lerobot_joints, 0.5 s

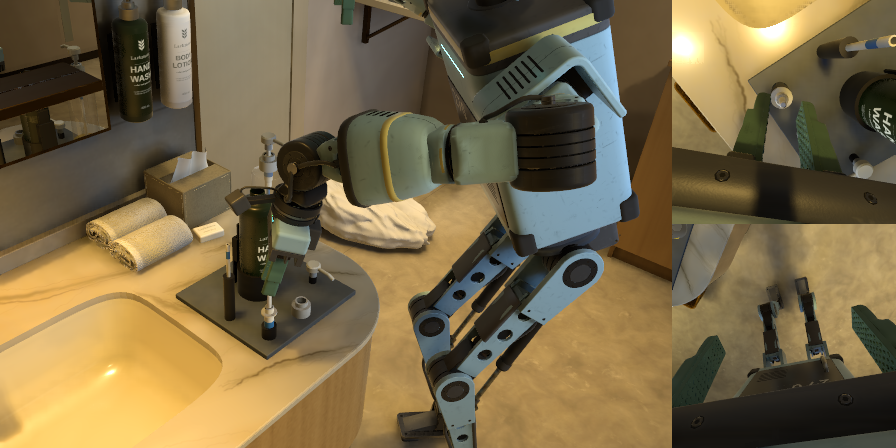R joints 137 16 -66 97 -61 115 -87, 363 -46 398, 0 0 -100, 0 -100 0, 110. L joints -23 117 35 108 94 -59 38, 505 401 121, 25 0 -97, -1 -100 0, 24. Torso joints 435. Camera 530 1207 755, -12 -83 -55, -99 10 6
{"right_j1.pos": 137.3, "right_j2.pos": 16.3, "right_j3.pos": -65.8, "right_j4.pos": 97.4, "right_j5.pos": -60.6, "right_j6.pos": 115.1, "right_j7.pos": -87.2, "right_grip.pos": 100, "left_j1.pos": -23.0, "left_j2.pos": 117.2, "left_j3.pos": 34.9, "left_j4.pos": 108.3, "left_j5.pos": 94.0, "left_j6.pos": -58.8, "left_j7.pos": 37.6, "left_grip.pos": 22, "t1.pos": 434.9}

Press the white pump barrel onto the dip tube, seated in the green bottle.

{"right_j1.pos": 137.2, "right_j2.pos": 16.3, "right_j3.pos": -65.8, "right_j4.pos": 97.4, "right_j5.pos": -60.6, "right_j6.pos": 115.1, "right_j7.pos": -87.2, "right_grip.pos": 100, "left_j1.pos": -25.3, "left_j2.pos": 117.7, "left_j3.pos": 34.2, "left_j4.pos": 108.3, "left_j5.pos": 92.3, "left_j6.pos": -56.0, "left_j7.pos": 38.9, "left_grip.pos": 22, "t1.pos": 434.9}
